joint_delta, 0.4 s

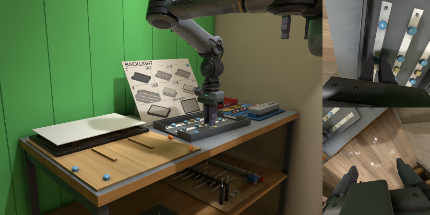R joints 149 20 -114 128 -52 43 -159, 318 -55 369, 0 0 -100, 0 -100 0, 94. L joints 87 43 -112 107 -68 -9 83, 428 224 44, 0 0 -100, 94 35 0, 16. Torso joints 603. Base. Camera -516 736 342, 93 -31 -22, -31 -95 0

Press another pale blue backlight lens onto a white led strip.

L477495493480520486484484 B500500500
